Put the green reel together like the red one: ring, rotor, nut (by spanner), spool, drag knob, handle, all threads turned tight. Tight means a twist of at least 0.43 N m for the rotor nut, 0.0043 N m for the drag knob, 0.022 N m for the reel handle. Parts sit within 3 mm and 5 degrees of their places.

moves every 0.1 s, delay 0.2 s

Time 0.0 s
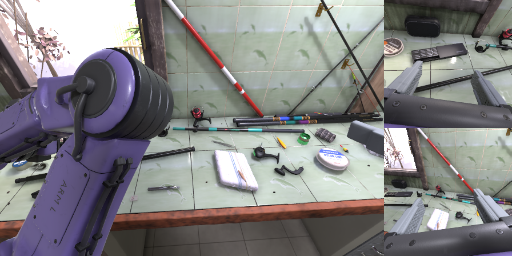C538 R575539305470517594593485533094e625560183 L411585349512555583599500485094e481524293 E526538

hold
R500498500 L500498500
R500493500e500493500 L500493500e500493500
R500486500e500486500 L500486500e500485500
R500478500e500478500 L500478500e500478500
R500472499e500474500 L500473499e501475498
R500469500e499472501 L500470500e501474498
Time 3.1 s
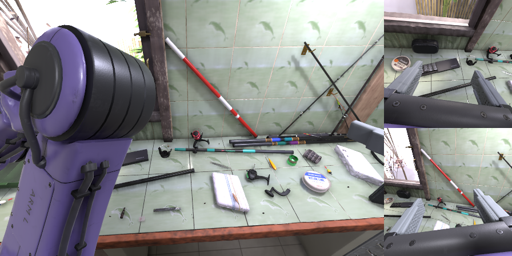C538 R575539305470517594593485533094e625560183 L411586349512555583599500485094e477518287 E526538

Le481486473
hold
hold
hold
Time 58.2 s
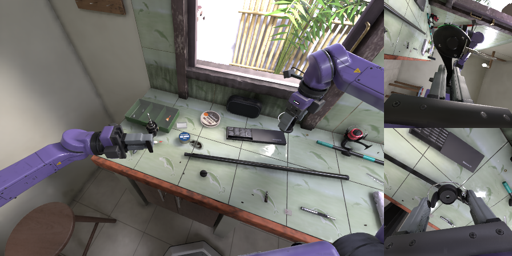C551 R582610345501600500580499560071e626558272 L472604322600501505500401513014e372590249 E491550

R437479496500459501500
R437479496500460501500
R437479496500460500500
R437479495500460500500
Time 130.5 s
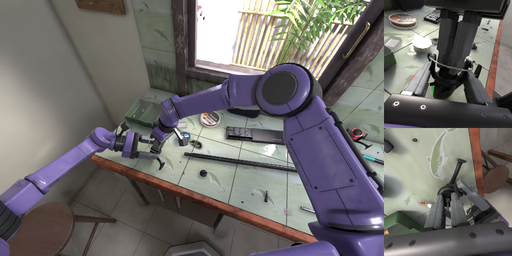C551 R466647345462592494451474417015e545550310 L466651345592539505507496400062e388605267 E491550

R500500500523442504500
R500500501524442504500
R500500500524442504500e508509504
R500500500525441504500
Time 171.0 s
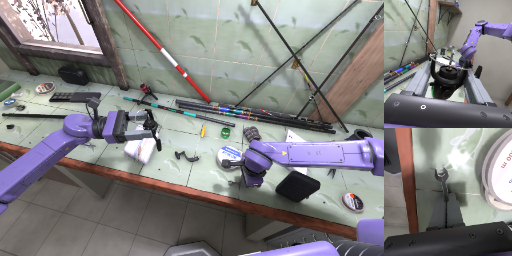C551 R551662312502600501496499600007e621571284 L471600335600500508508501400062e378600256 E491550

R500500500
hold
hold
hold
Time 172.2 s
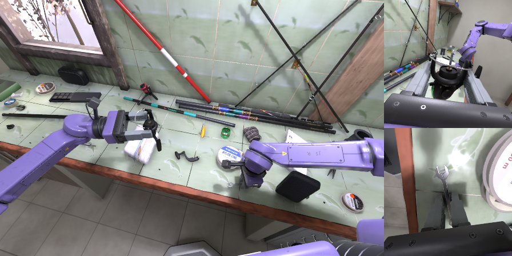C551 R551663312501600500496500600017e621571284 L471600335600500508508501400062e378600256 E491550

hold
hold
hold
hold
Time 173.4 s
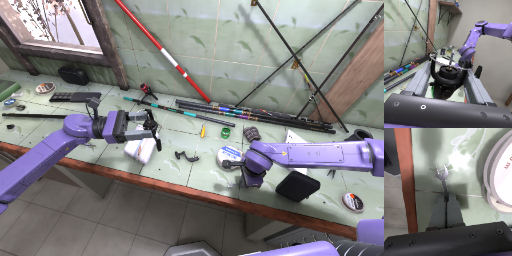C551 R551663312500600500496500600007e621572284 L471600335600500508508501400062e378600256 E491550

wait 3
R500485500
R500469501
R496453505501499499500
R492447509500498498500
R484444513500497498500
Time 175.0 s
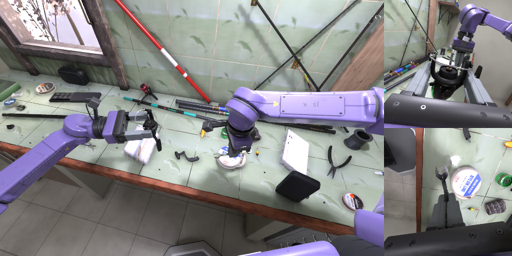C551 R531620325505600502488499599007e604550297 L471600335600500508508501400062e378600256 E491550

R460459522501497498500
R459459521501497498500
R458460520501496498500
R455465517501496499500
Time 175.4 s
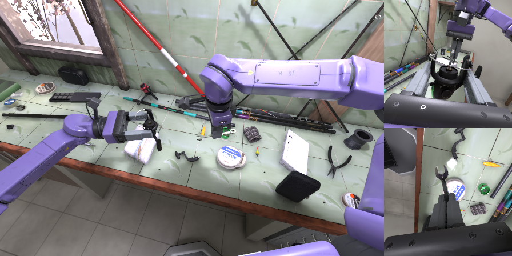C551 R517605334507600502484499599007e588542303 L471600335600500508508501400062e378600256 E491550

R453471513501497499500
R454483507501497499500
R458492501
R467500496
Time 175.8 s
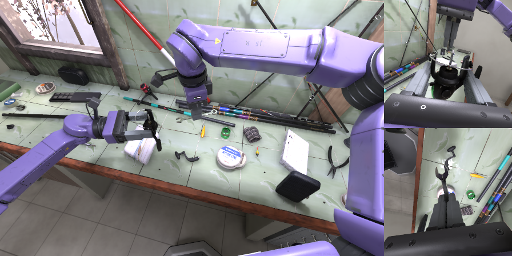C551 R502594339509600503480499598007e575537305 L471600335600500508508501400062e378600256 E491550

R476503495
R487504497500500500500
R494502499
hold
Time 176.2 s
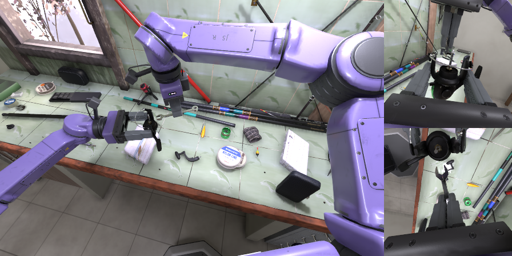C551 R489592339510599504478499598007e562537306 L471600335600500508508501400062e379600256 E491550

hold
hold
R499501499
R496502499
R494503498500499500500
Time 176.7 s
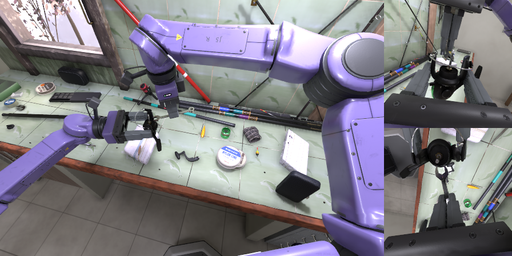C551 R487593339510599503478499598007e560537306 L471600335600500508508501400062e378600256 E491550

R494503498
hold
R499501499
hold
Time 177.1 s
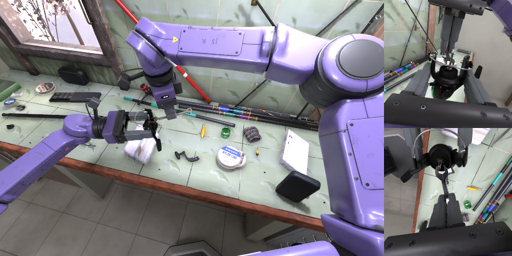C551 R486594338510599503477499597007e559538306 L471600335600500508508501400062e378600256 E491550

hold
R500500500
R499501500
hold
R500502500
R500503500
R500503500
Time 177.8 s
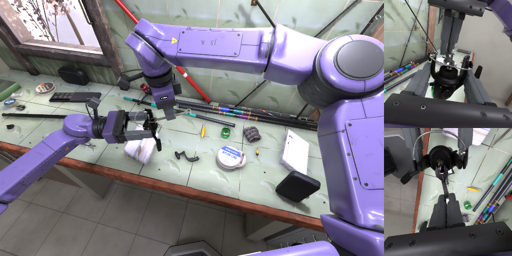C551 R485594338510599503477499597007e558538307 L471600335600500508508501400062e378600256 E491550

R500503500
R500499500
hold
hold
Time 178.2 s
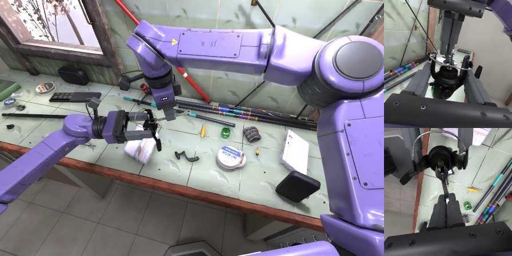C551 R485595338510599503477499597007e558538307 L471600335600501508508501400062e378600256 E491550

L500500500
hold
hold
hold
hold
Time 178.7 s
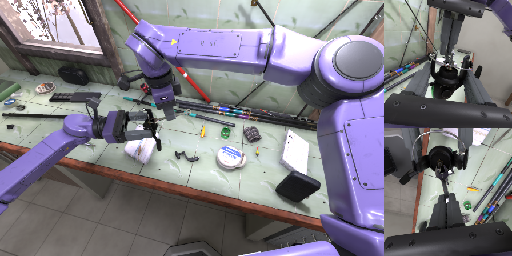C551 R485595338510599503477499597007e558538307 L471600335600500508508501400062e378600256 E491550

R501500499500501500500
hold
R499500499
R497500499
R495500499
R495501498
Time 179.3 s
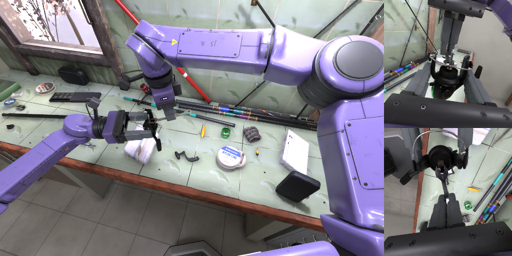C551 R485595338510599503478499598007e558538307 L471600335600500508508501400062e378600256 E491550

R495501498
R496501499
hold
hold
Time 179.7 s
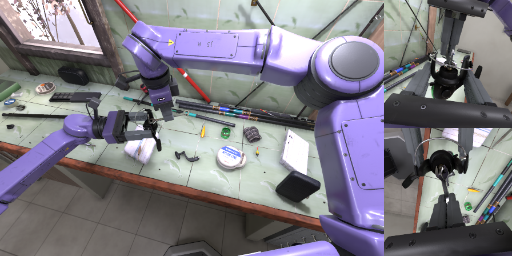C551 R483595338510599503478499598007e557538307 L471600335600501508508501400062e378600256 E491550

R500500499500500499500
hold
hold
hold
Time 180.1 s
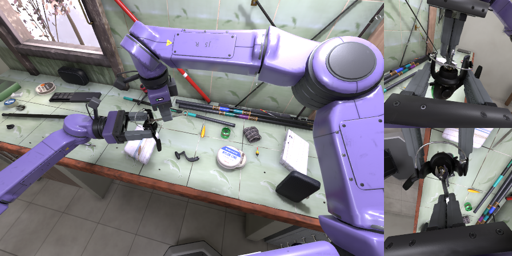C551 R483595338510599503478499598007e556539307 L471600335600501508508501400062e378600256 E491550

R501501499500502500500
R501502498500505500500
R501502497500507500500
R501502497500507499500
R501503497
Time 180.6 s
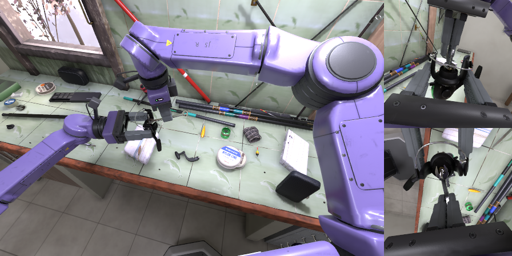C551 R483595337510599503481499598007e556539307 L471600335600501508508501400062e378600256 E491550

hold
R501504499
R501504500
R500500500500500500500 L500499500500500500500
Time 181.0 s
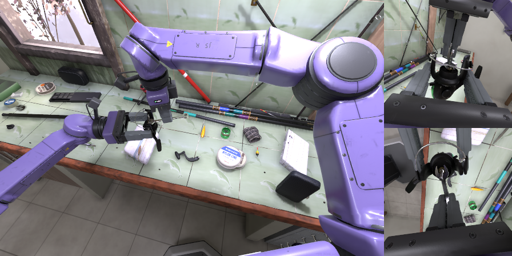C551 R483596337510599502487499599007e556539307 L471600335600501508508501400062e378600256 E491550

R500499500
hold
hold
hold
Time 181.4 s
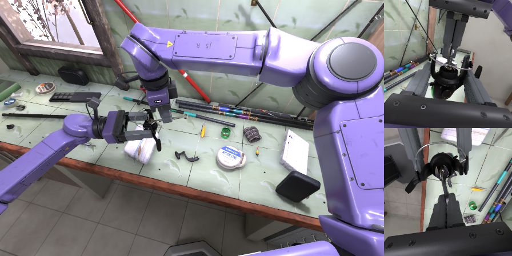C551 R483596337510600502487499599006e556539307 L471600335600501508508501400062e378599256 E491550

hold
R501500500500501499500
R501500498500504499500
R501500497500507499500
R501500496500509500500
R501499495500509500500
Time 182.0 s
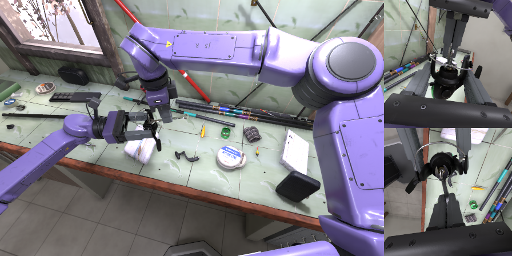C551 R483596336511599502489499599006e556539307 L471600335600501508508501400062e378599256 E491550

R501499495500510500500
R501499495500510500500
R500500495500510500500
R500500495500510500500
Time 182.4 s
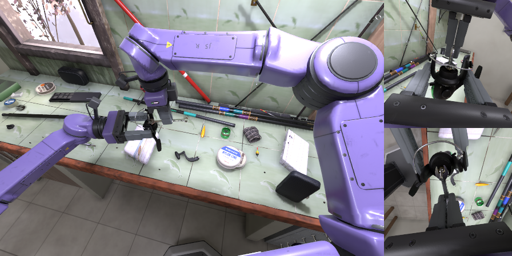C551 R483596335511599501502499600006e556539307 L471600335600501508508501400062e378599256 E491550

R500500495500510500500
R500500495500510500500
R499500495500510500500
R499500495500510500500
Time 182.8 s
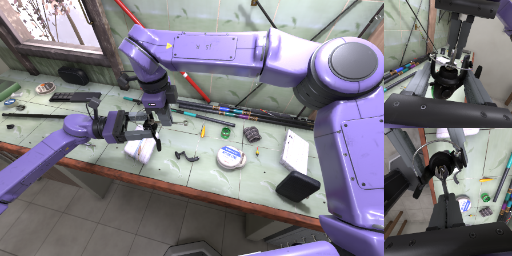C551 R483596333511599499514499599006e557539307 L471600335600501508508501400062e378599256 E491550

R499500496500510500500
R499500496500510500500
R499500496500510500500
R499500495500510500500
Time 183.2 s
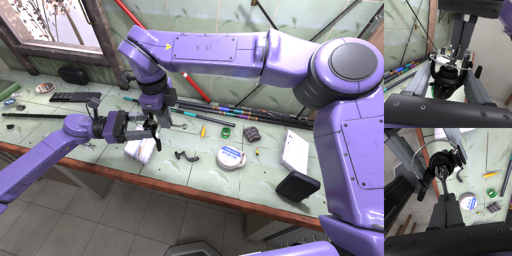C551 R483596331511599498526499597006e557539307 L470600335600501508508501400062e378599256 E491550

R499500495500510500500
R499500495500510500500
R498500496500510500500
R498500496500510500500
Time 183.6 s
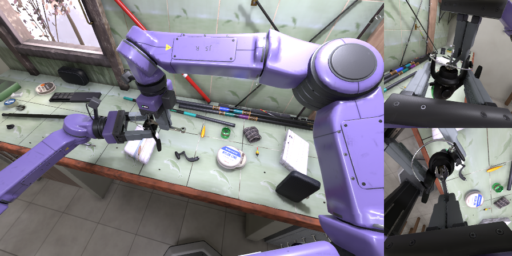C551 R482596329510599497538499593006e557539307 L471600335600501508508501400062e378599256 E491550

R498500496500510500500
R498500496500509500500
R499500497500506500500
hold
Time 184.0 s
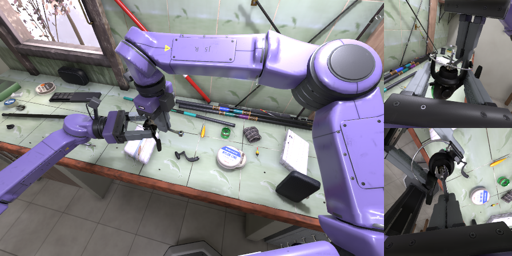C551 R481596328510599495550499586006e557540308 L471600335600501508508501400062e378599256 E491550

R500500500500501500500
hold
hold
R502499500500498501500
R503498501500496501500
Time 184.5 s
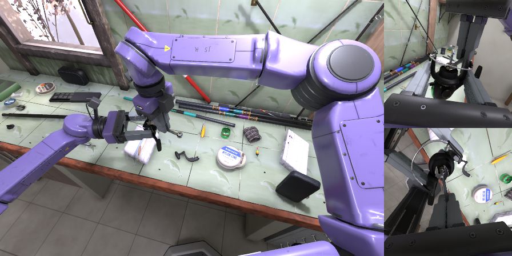C551 R481596327509599495552500585006e557540308 L471600335600501508508501400062e378599256 E491550

R506498503500491501500
R508498504501485500500
R509499507501481500500
R508499509500479500500
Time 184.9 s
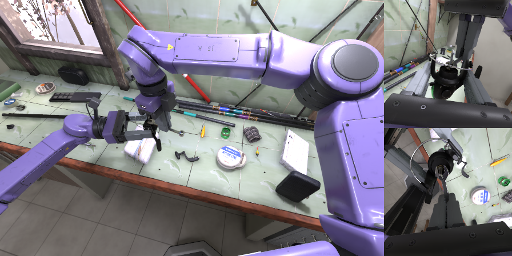C551 R482595328508600495546500589006e558540308 L471600335600501508508501400062e378599256 E491550

R506500511500478500500
R504500511500478500500
R502500512501478500500
R501499512501479500500
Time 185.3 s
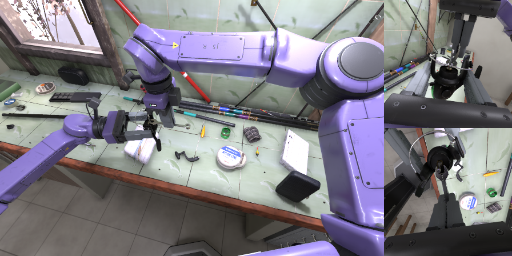C551 R485595332509600498521500598006e560539307 L471600335600501508508501400062e378599256 E491550

R500500511501480500500
R500500510500483500500
R500501507500488500500
R500501504500493500500
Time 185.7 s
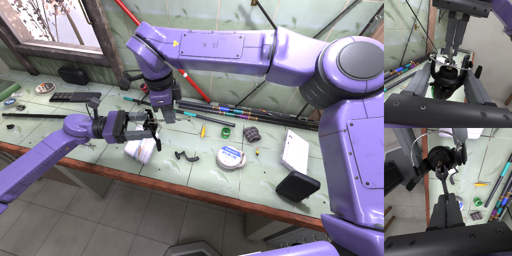C551 R485595336509600502494499600006e559539307 L471600335600501508508501400062e378599256 E491550

R500501501
hold
hold
R500500499
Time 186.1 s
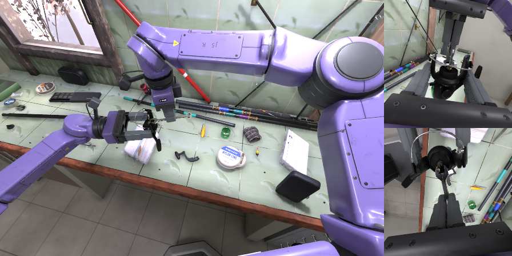C551 R485596337509600502486499599006e559539307 L471600335600501508508501400062e378599256 E491550

R500501499500500499500
R499501499
R498501500
R497501499
R497501499
R497500499
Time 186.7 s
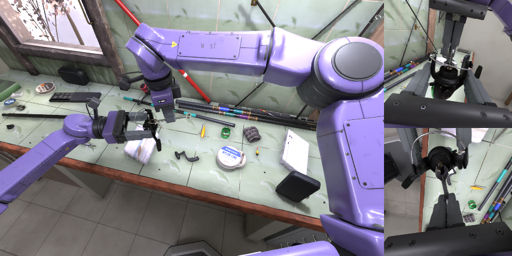C551 R485596337510599502486499599006e558539307 L471600335600501508508501400062e378599256 E491550

R496500499
R496500499
R496500499
R497500499
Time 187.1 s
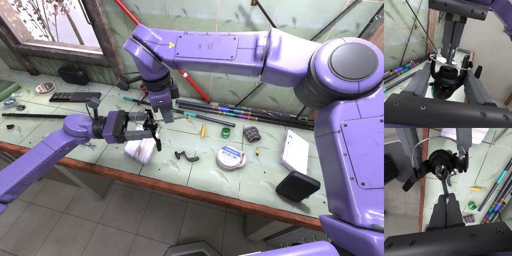C551 R484596337510599502486499599006e557539307 L471600335600501508508501400062e378599256 E491550

hold
hold
hold
R500500498500503501500
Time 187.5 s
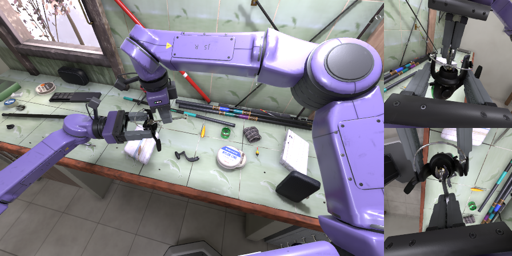C551 R482597337510599502486499599006e556539307 L470600335600501508508501400062e378599256 E491550

R500500497500506501500
R500500496500508501500
R500500495500508500500
R500500495500509500500
R500500495500509500500
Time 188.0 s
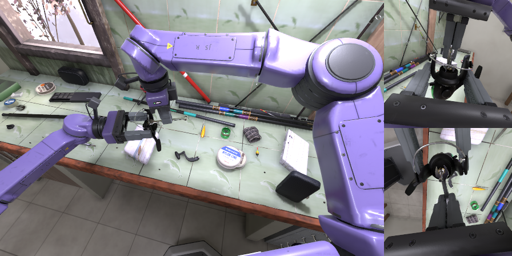C551 R482597336510600502492499600006e556539307 L470600335600501508508501400062e378599256 E491550

R500500495500510500500
R500500495500510500500
R500500495500510500500
R500500495500510500500
